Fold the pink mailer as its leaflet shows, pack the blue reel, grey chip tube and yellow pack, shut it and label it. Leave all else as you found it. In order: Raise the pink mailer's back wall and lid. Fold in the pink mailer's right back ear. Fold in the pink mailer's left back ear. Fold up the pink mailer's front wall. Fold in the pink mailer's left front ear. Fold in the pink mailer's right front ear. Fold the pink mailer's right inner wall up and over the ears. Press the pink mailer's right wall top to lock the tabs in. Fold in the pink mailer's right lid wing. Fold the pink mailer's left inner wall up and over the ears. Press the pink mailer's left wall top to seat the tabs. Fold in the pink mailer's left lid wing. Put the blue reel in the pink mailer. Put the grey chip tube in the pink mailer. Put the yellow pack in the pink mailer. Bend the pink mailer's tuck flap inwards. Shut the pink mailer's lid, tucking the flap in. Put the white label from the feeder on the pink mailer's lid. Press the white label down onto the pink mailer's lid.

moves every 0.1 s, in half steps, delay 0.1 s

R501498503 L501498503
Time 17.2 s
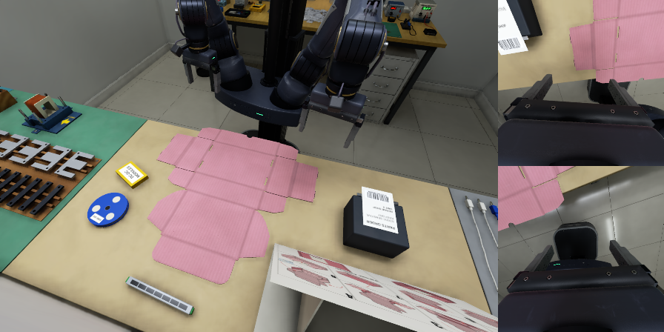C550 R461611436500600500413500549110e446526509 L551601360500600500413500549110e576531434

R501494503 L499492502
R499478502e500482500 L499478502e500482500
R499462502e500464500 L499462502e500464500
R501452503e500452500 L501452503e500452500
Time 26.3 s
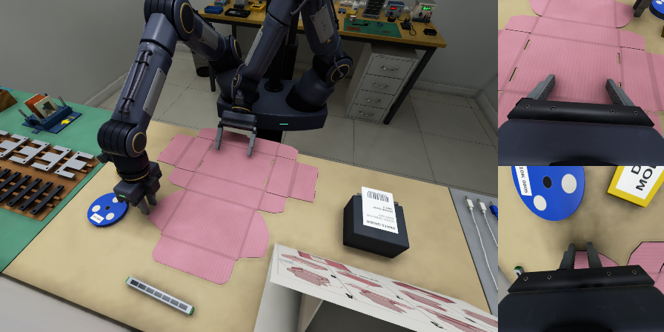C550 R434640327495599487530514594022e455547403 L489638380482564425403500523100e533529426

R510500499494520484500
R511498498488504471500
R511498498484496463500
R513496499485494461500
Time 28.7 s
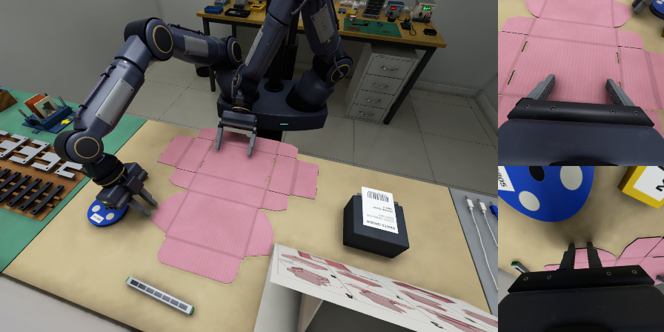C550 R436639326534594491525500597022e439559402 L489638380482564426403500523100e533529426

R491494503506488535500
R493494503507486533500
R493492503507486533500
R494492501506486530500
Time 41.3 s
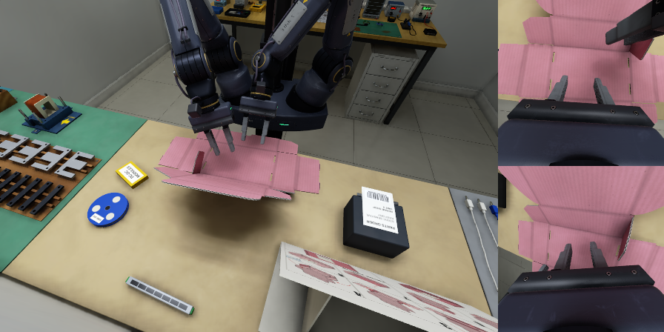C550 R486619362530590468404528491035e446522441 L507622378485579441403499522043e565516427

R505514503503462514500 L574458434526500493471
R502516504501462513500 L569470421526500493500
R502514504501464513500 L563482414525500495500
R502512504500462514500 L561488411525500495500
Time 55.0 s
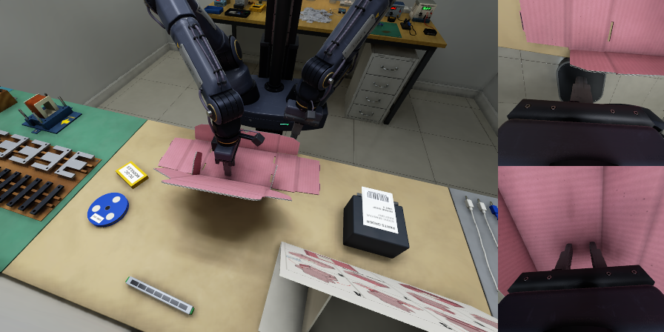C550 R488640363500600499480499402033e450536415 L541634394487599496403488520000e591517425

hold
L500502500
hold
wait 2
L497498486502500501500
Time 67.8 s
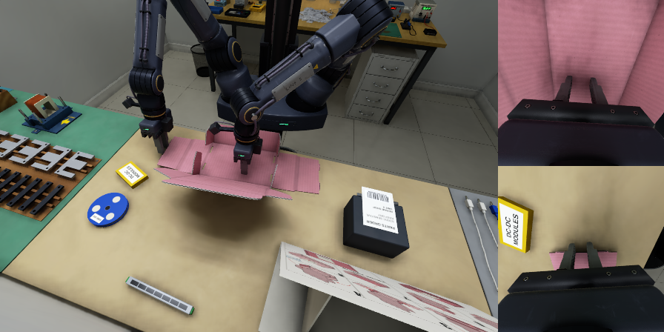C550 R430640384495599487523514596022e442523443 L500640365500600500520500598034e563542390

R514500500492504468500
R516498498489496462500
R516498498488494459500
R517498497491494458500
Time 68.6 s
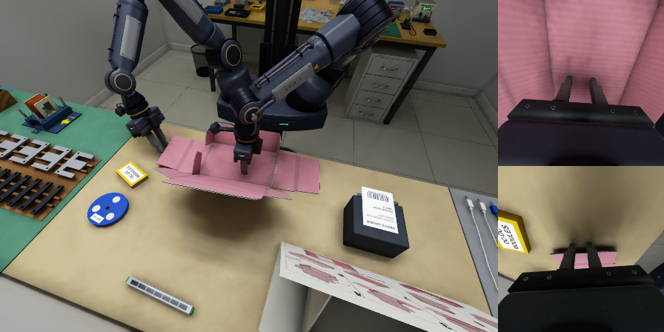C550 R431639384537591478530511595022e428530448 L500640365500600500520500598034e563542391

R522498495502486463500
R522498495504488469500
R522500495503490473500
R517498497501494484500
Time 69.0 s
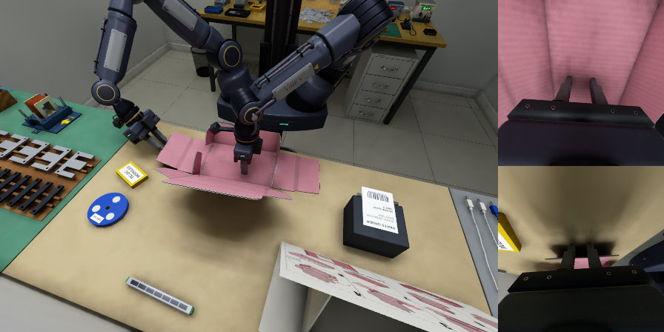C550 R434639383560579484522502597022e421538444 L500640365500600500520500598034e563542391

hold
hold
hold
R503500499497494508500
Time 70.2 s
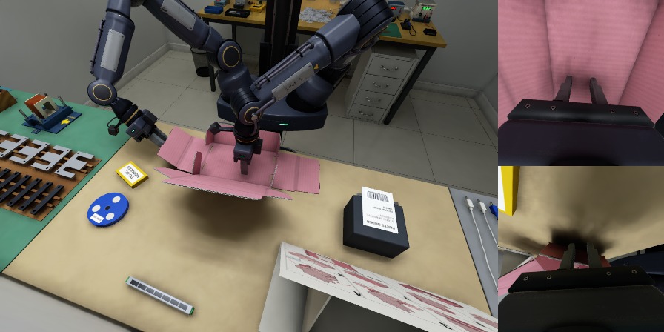C550 R438634382565574486490527596022e419539445 L500640365500600500520500598034e563542391

R512490503472468503500
R512488503473468504500
R513488502473468504500
R514488500473468504500
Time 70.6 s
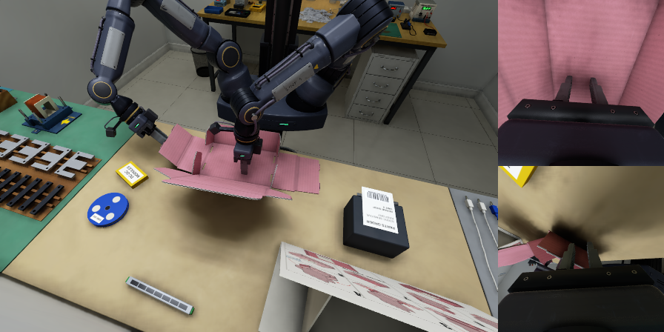C550 R439632381566573486470544585023e418539447 L500640365500600500520500598034e563542391

R518488502473468504500
R519486503472468506500
R521486504472468506500
R523486505475466505500e495500511
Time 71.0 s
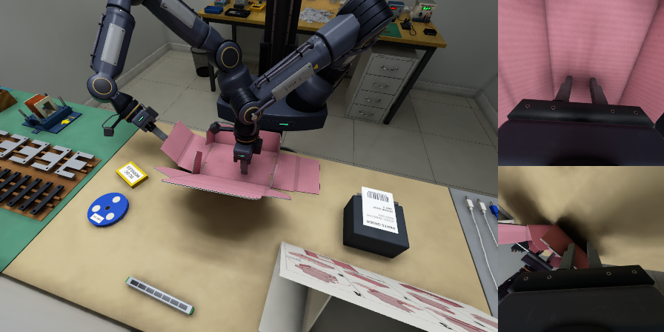C550 R441629380566573485453557568022e418539449 L500640365500600500521500598034e563542391

R524486504475466505500
R522486500472468506500
R518482498472470506500
R521478497473470504500
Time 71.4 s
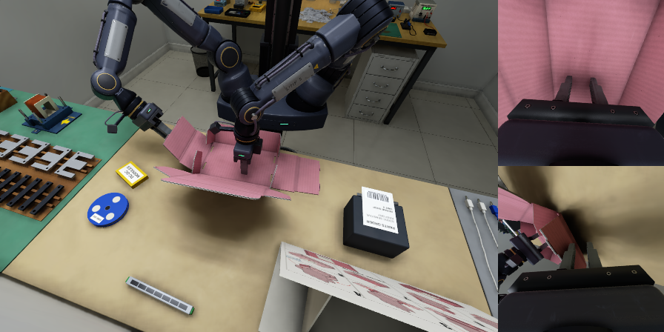C550 R445626381567573486438565544022e418538451 L500640365500600500521500598034e563542390

R524476496475472505500
R532470495478474505500
R538464494481478504500
R538462494487486501500
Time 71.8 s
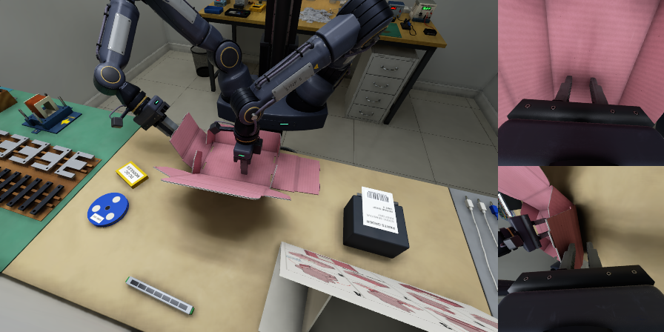C550 R450621380567573487429568520022e419536453 L500640365500600500521500598034e563542390

R530468494496496499478
R506490499
R479514503500500500500
R449540509
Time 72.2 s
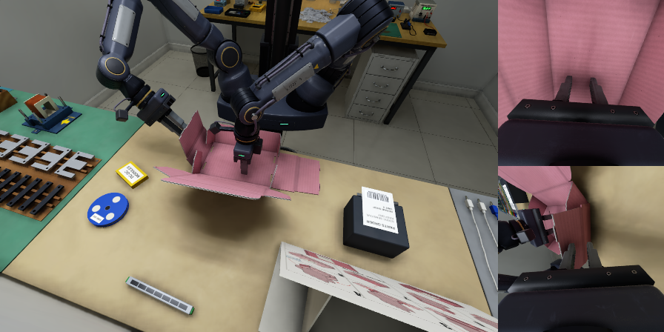C550 R454616379567573486428568514022e422533454 L500640365500600500521500598034e563542390

R434556514
R429570513
R437574512 L501526503502498501526
R451564509 L503512502e503508492
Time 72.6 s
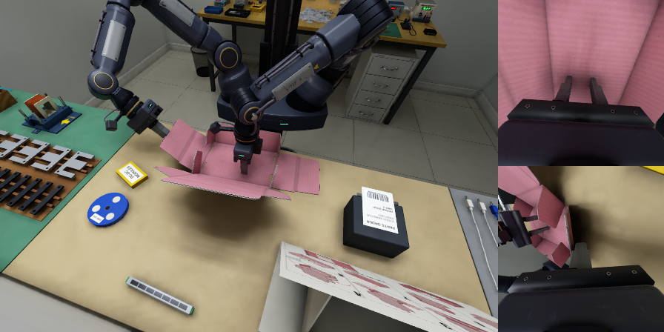C550 R441628381567573486429569514000e416540453 L500640365500600500521500598034e563542390

R467546507 L505490503e510500499
R483522503 L508454503501496503500
L509416504500498507540
R502496504 L516398505501498517540
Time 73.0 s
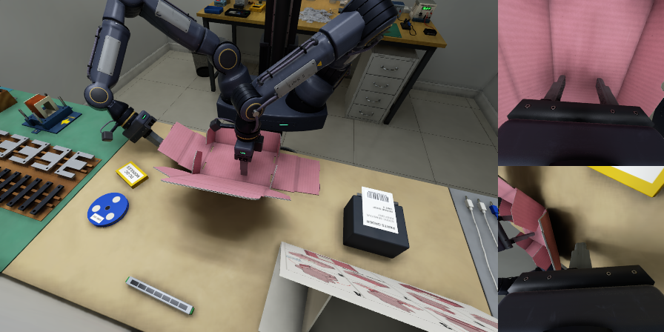C550 R434636382567573486429569514000e411547451 L501634365499600501520500598066e565541391

L523398505504500527536
L543414500504500531500
L562434497503500528500
L581466493502500518500
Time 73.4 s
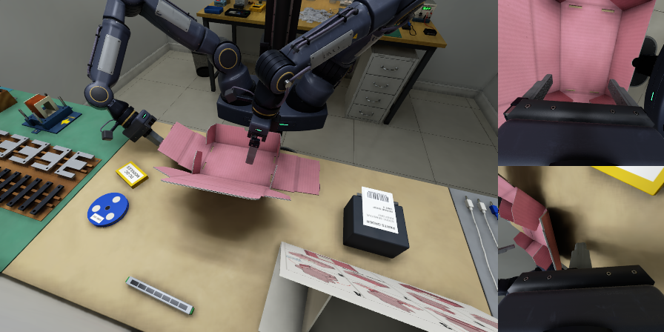C550 R435636382567573486428568514000e411546451 L507615365481598502520502598109e581532398

L588492490
L570512491502500501500
L544518495
L522514500
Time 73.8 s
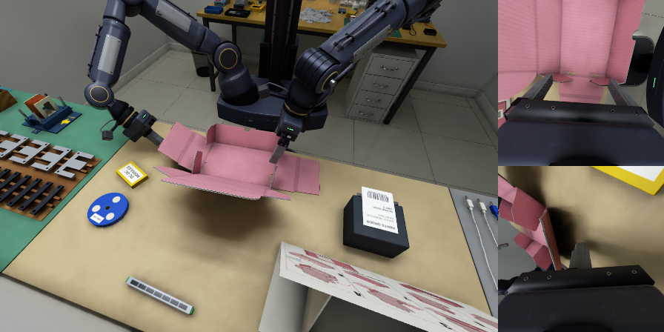C550 R435636383567573486428568514000e411546451 L522614363475597504520501598109e596529404

hold
hold
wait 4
L502500504
hold
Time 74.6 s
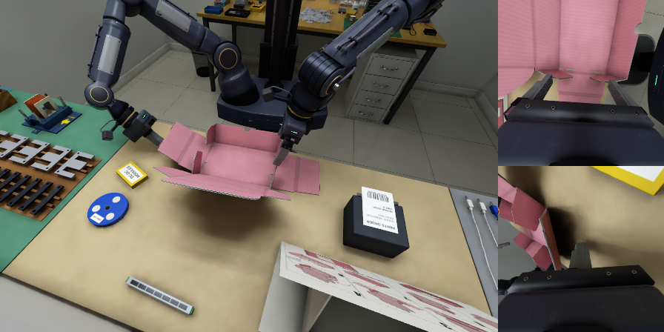C550 R435636382567573486428568514000e411546451 L524615363476597504520501598109e597529405

hold
hold
L502498497500502500500
L503500495498504499500
L502514497
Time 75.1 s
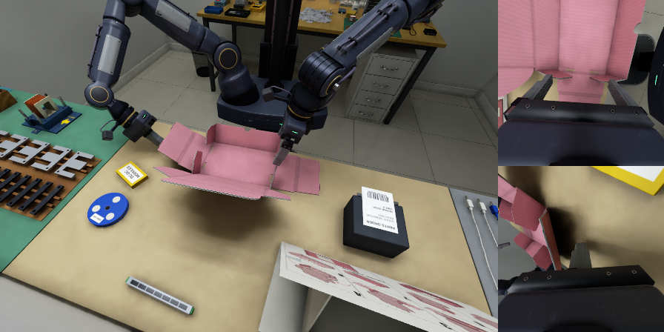C550 R435636382567573486428568514000e411546451 L524615363476597504520501598109e597529405

L502530501
L502536501
L503528502499500502482
L503518502
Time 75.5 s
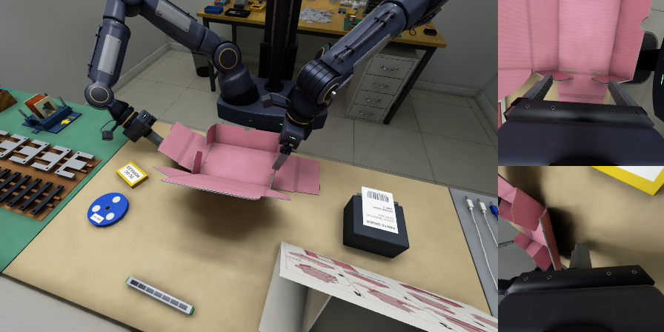C550 R435636382567573486428568514000e411546451 L524620363476597504522502598109e596531402

L505518508500500500467
R502500501 L503522509498500499500
L503522507498500499461
L503522507498500499500
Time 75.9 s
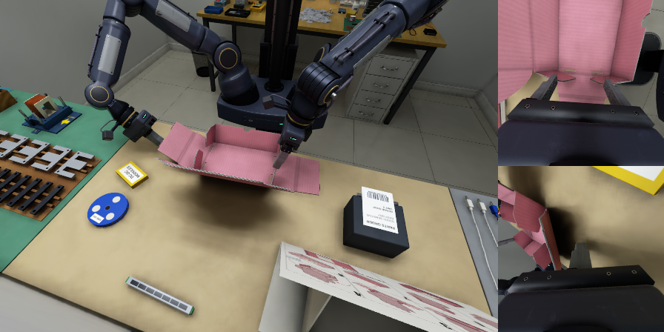C550 R435636383567573486428568514000e411546451 L524621363475597501521504598084e597531403

L503520507500500500475
L504518505500500500500
L504516505500500500486
L504520505
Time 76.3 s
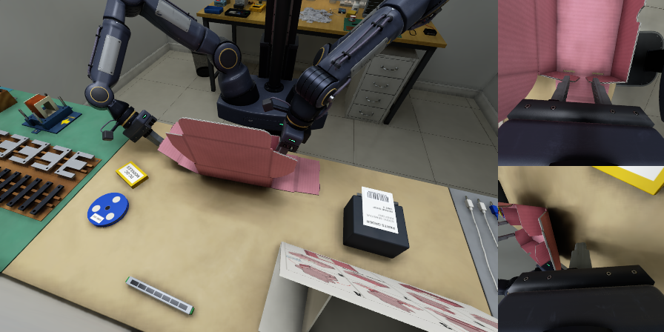C550 R435636383567573486428568514000e411546451 L524624364475597500521505598043e596531403

L502518504
L499516504503500499500
L497516505
L491516506
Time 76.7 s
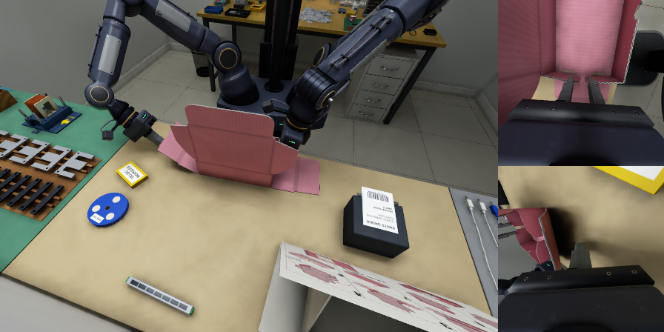C550 R435636383567573486428568514000e411546451 L524625364475597500521506598027e596531402

L486518507501500498505
L486518507
L490520505
L495520504
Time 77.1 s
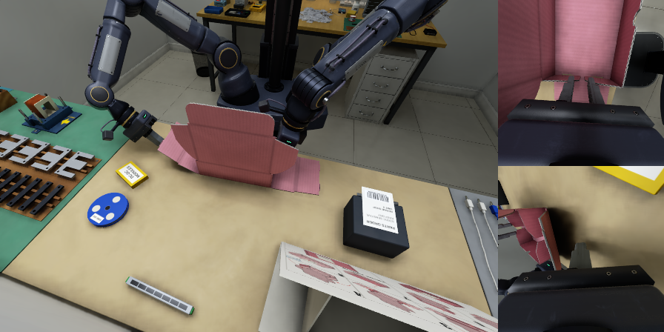C550 R435636383567573486428568514000e411546451 L522625365475597500521506598026e595531401

hold
hold
hold
hold
hold
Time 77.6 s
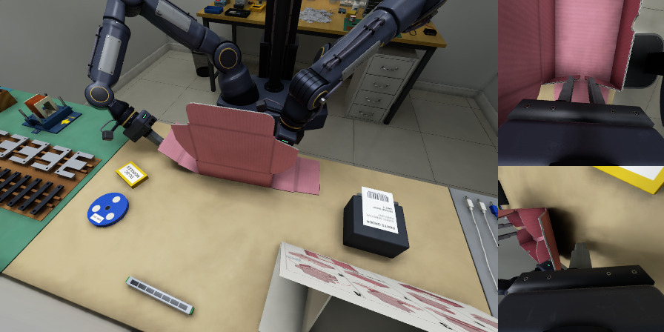C550 R435636383567573486428568514000e411546451 L520626365474597500521506598027e594532401

R517488504500502500500
R533476505500504500522
R548458500
R554444494500502500500
R554438490
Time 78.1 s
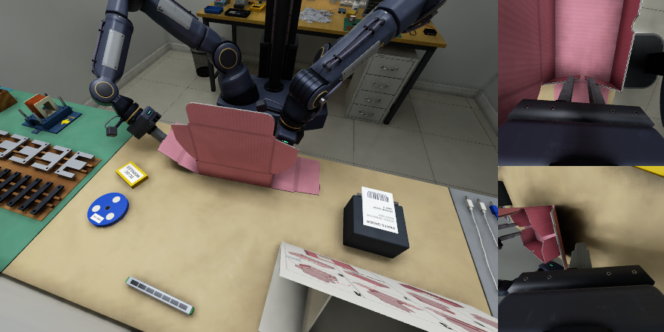C550 R440632383567573485429568516000e414542453 L520626365474597500521506598027e594532401

R554440490
R554444490
R557446489500500500514
R558456488
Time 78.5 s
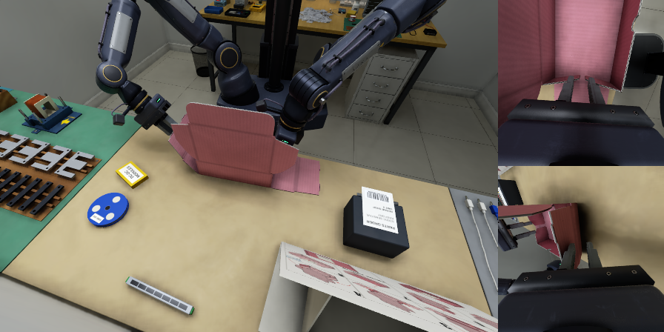C550 R451620381566573485429568516022e421534454 L520626365474597500521506598027e594532401

R566466486500500500529e514486500
R569490485e504498491
R567514489499498497511
R564536489500498500500
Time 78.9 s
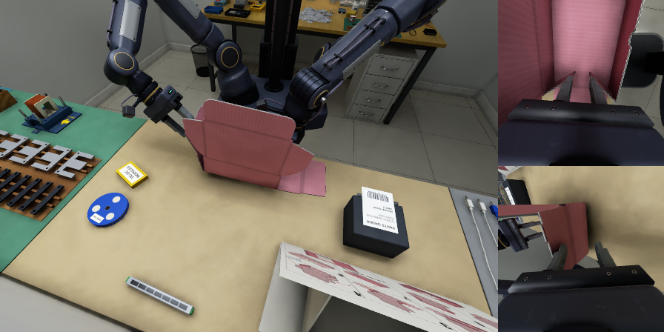C550 R461614378566574484428568517061e425531455 L521625365475597500521505598032e594531401

R549542491501500506490
R531536496503500517500
R514528500506500528500
R507518500508500536500
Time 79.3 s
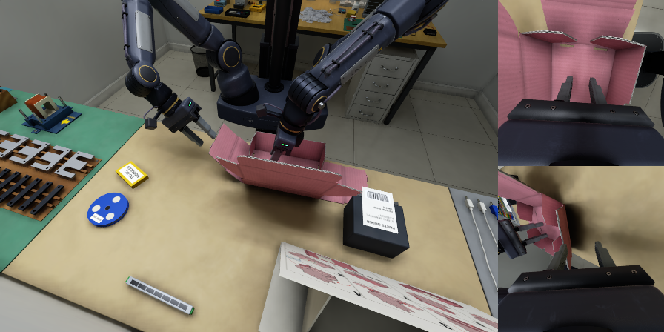C550 R472621376563577486425564517053e424533449 L521628365475597501521504598032e593532400

R504512501508500539495
R502508501507500540500
R499508502508500539500
R499508502506500538500
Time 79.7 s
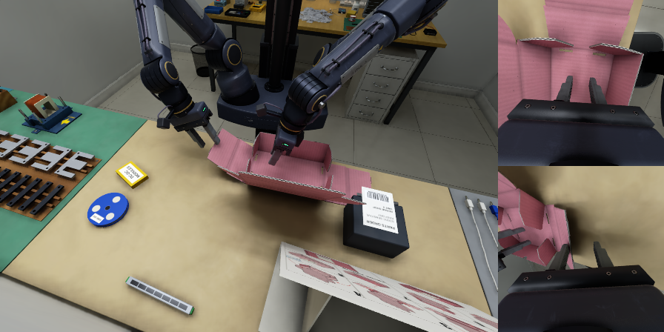C550 R473625376541591491411542520048e432528444 L521628365476597501521504598032e593532400

R499506502506500535500
R501504503505500522500
R502500501502502508500
hold
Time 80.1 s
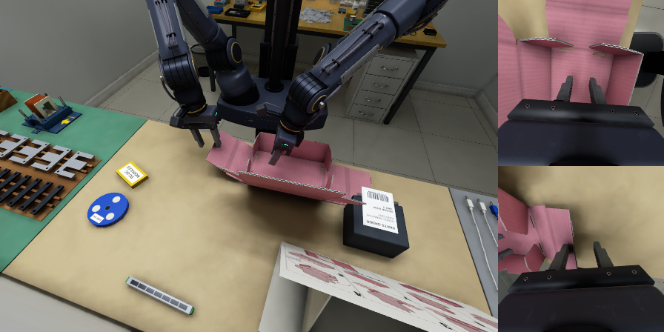C550 R473626376519598496404520521048e439526440 L521628365475597501521505598032e593532400

R501500503500500500500
hold
hold
hold
R501500503
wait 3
R501482503 L501494503
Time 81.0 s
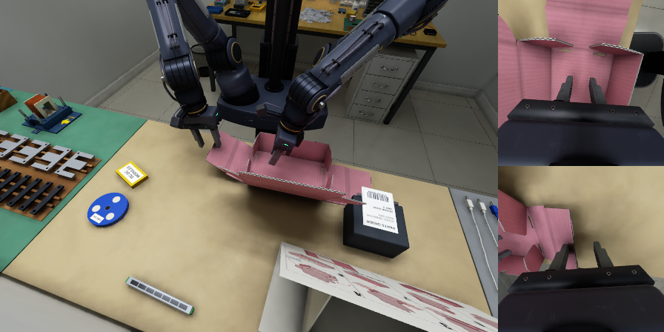C550 R472626376519598496404519522048e439526440 L521628365475597501521504598032e593532400

R501468503499500497490 L501490503
R503468502496500488500 L502484501
R503480502495500475500 L502480501
R503490502493500467500 L500476500
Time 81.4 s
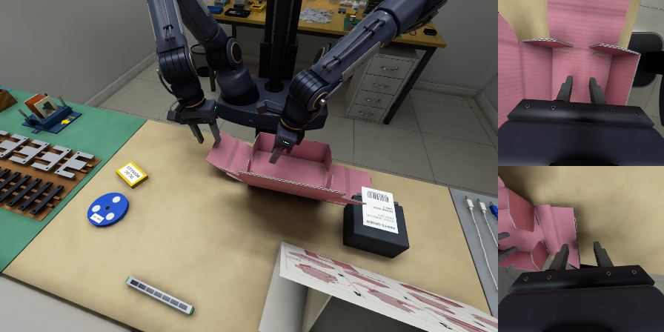C550 R473621376524597494406525521048e439524443 L521626365475597501521505598032e594532401

R502496501492500464500 L499472502
R503502502492502464500 L499468502
R503502502491502463500 L499464502500500500540
R503500502491502463500 L494468498500502500540
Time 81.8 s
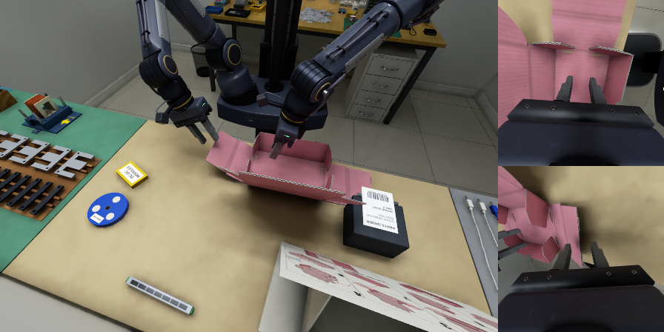C550 R473621376548587489415549520038e433527447 L521620365476597501521505598032e594530403

R502498501491500463500 L488474497500502500540
R502498501491500463500 L484484495499502502540
R502498501491502463500e448544507 L484488495497502501540
R502498501491502463500 L486492496497504501540
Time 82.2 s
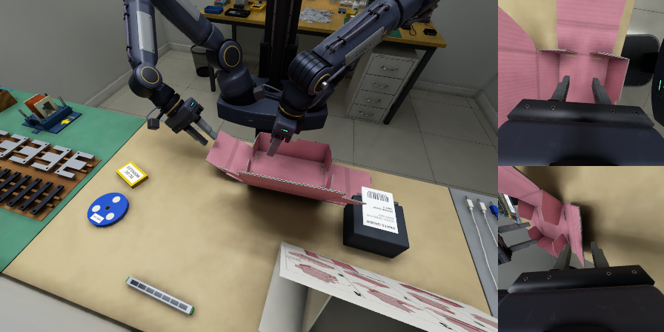C550 R473621376568571483431570516038e425532449 L518616364475597501523505597051e594529404

R502496501493502467500 L491494496498502499539
R502496501495500478500
L500498500500500500500
hold
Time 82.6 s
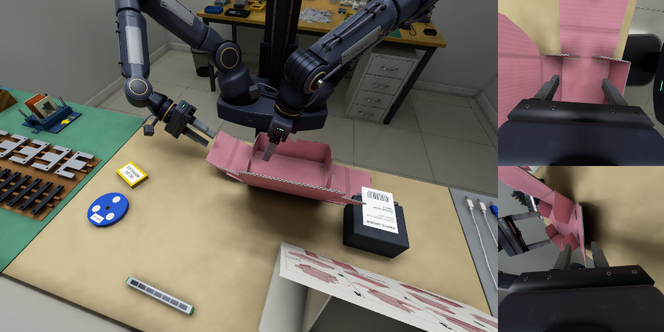C550 R473621376581556480446583514038e416540450 L516615363476597500524506597091e592530403

hold
L502500504
hold
hold
L502498501
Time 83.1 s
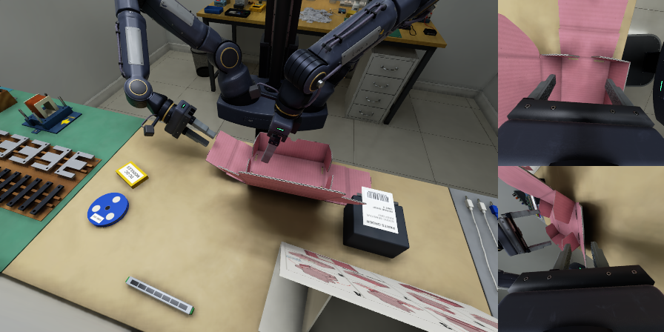C550 R473621376581556480446583514038e416541450 L516615363475597500524506597097e592530403

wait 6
R516510498498500496493
R528522494497500491500
R536528492497500486500
R530526494497500486500
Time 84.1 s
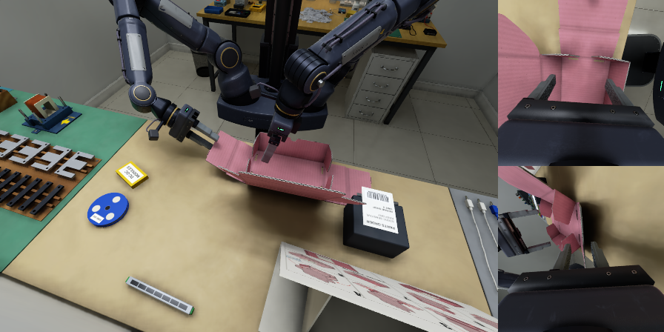C550 R477624375583552479450585512033e414544448 L516615363475597500524506597097e592530403

R521516497498500492493
hold
R503498502499500502496
R502498501499500502493
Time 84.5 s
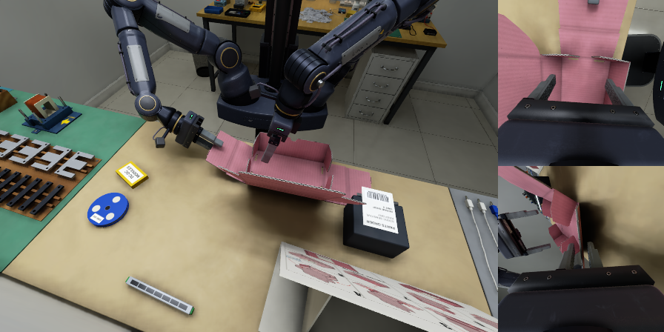C550 R480627374586547479454588512020e411550445 L516615363475597500524506597097e592530403

R502498501500500500493
R502498501500500500493
R501500503500500500495
R501500503500500500497
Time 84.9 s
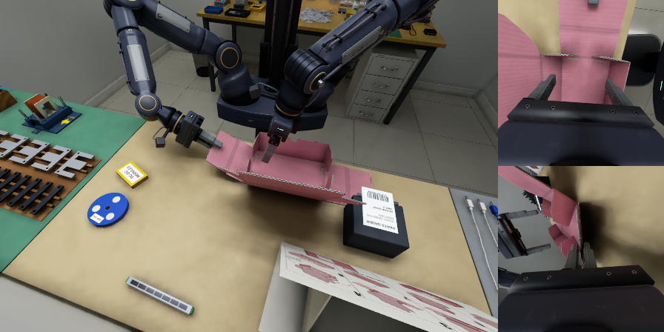C550 R480627374585548479454588511006e411550445 L516615363475597500524506597097e592530403

R501498503500500500497
R502498501
hold
hold
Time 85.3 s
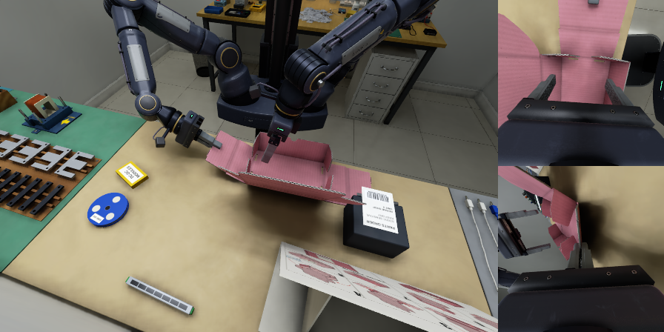C550 R480627374585548479454588511002e411550445 L516615363475597500524506597097e592530403

R502498501500500500497
hold
hold
R488498504
R473498509
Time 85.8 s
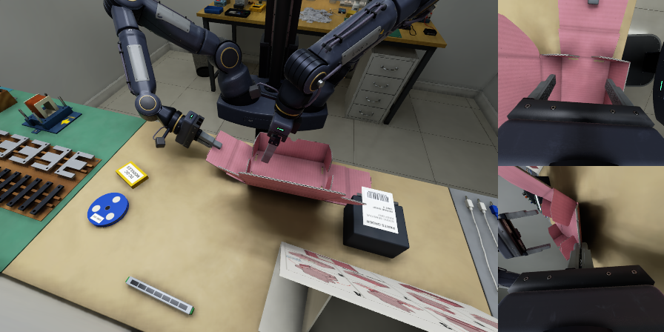C550 R480627374585548479454588511002e411550445 L516615363475597500524506597097e592530403

R454500513
R439500517
R428498520
R423498519
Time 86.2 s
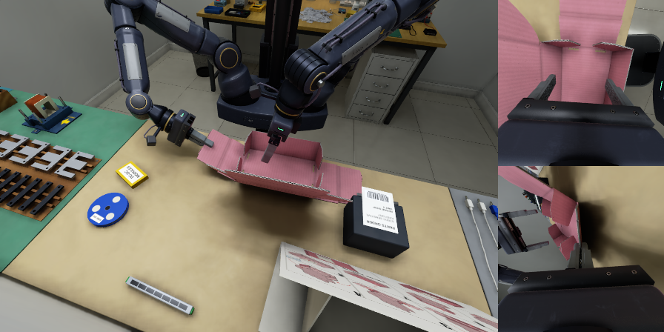C550 R472627376586548479454588511002e410549448 L516615363475597500524506597097e592530403

R422500521
R422500521
R422498521
R423498519
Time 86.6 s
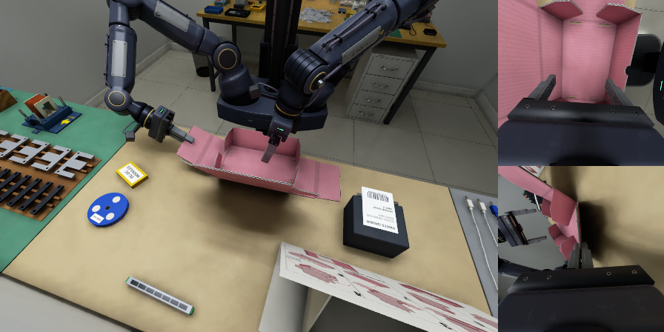C550 R455627380585547479454588511002e409549454 L516615363475597500524506597097e592530403

R429500518
R434500517
R448500514
R465498510
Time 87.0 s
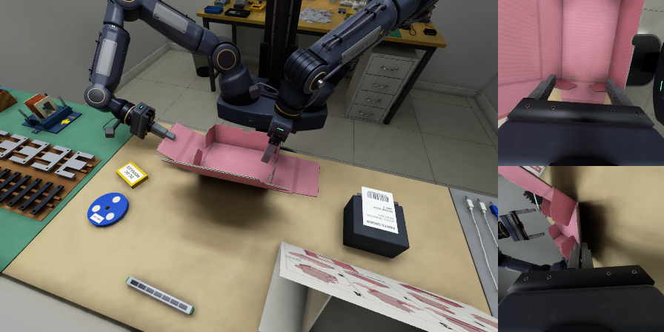C550 R440627384586547479454588511002e407551456 L516615363475597500524506597097e592530403

R481498507
hold
hold
hold
